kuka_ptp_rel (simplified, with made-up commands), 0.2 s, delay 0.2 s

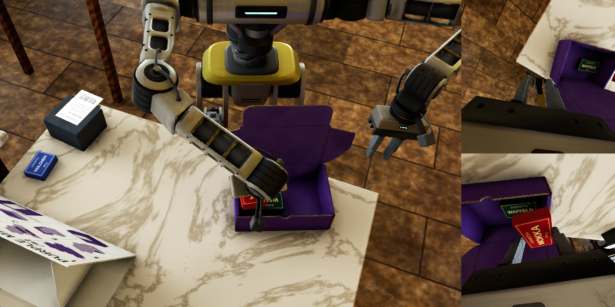R joints 89 4 -102 58 -63 101 44, 430 -24 136, -50 -9 -86, 17 -99 0, 55. L joints 110 75 -109 123 -83 76 46, 370 272 182, 8 -17 -98, -2 -99 17, 30. Torso joints 422. Base. Camera 984 -91 987, -61 2 -80, 1 100 2

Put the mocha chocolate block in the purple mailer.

R: PTP_REL {A1 -3.32, A2 -1.03, A3 -1.40, A4 -1.42, A5 -1.67, A6 -3.32, A7 0.40}
R: GRIP(51.7)
L: PTP_REL {A1 0.00, A2 0.06, A3 -0.01, A4 0.02, A5 -0.01, A6 -0.01, A7 -0.04}
